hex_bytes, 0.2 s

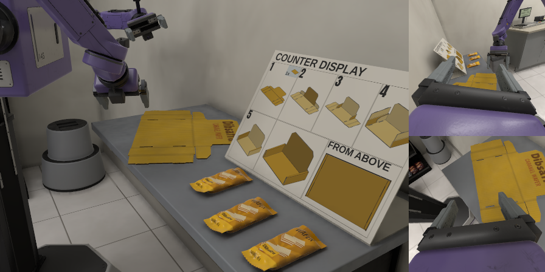R -202 249 907, 0 68 73, 100 -4 3, 94. L -169 86 1134, 29 7 -95, -91 33 -25, 94. Base. Camera 386, 0 35 94, 100 0 0

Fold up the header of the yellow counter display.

72F85995E8208017E43676E878E90179C74E7B9000800800800
